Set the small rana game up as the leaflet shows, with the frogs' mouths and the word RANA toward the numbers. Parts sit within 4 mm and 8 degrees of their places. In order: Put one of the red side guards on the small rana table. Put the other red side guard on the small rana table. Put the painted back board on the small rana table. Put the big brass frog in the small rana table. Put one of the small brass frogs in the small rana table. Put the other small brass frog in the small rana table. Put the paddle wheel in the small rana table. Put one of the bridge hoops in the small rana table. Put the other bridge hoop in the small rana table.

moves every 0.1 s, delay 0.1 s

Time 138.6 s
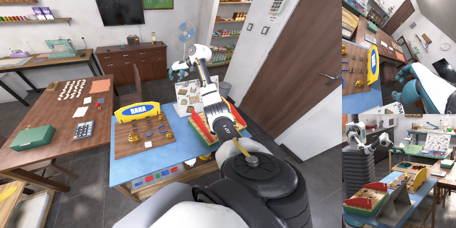C545 R502588425486596523409478535032t515523624i524570625m506570625r490540566l479539560e540583339 E466546

R491486500
hold
hold
hold
hold
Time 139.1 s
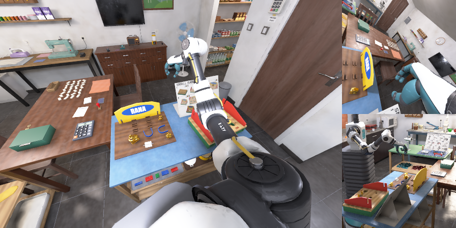C545 R498584426486596522411478540032t515523624i524570625m506570625r490540566l479539560e537582340 E466546

R499500498
R499504498e500505500
R499510498e500511501
R500517498e501519501
R500522498e501524501
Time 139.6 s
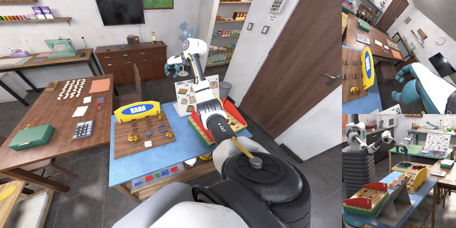C545 R498584426486596523411478540032t515523624i524570625m506570625r490540566l479539560e537583340 E466546

R500527498e502527500
R499528498e502528500
R500525498e502526501
R500523498e502525502
R500521498e501524502
